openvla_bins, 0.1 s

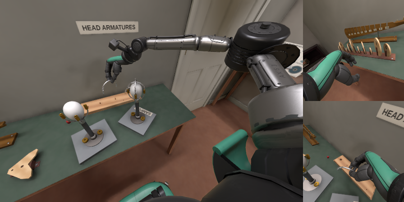R -197 -105 494, -36 81 46, -76 -54 36, 2, tips 15 38 124, 24 54 125, 7 55 125, -10 41 62, -21 39 56. L -642 395 183, -20 40 90, 90 43 1, 35, tips 15 -22 124, 24 -72 125, 6 -72 126, -10 -40 66, -22 -39 60. Base. Head -27 38. Camera 547, 5 -72 -69

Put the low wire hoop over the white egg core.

123 130 110 129 129 131 0 128 128 128 128 128 128 128 128 128 128 128 128 128 128 128 128 128 128 128 128 128 92 128 128 128 128 128 128 128 128 128 128 128 128 128 128 128 128 128 128 128 128
